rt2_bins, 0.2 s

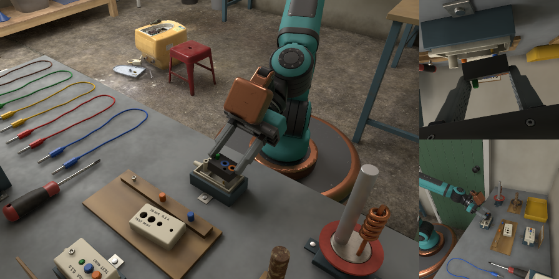R 608 -49 76, 83 -31 -46, 32 95 -7, 51. Camera 1032 87 497, -71 -29 -64, -36 93 -1

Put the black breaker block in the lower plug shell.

0 128 128 128 128 128 128 151
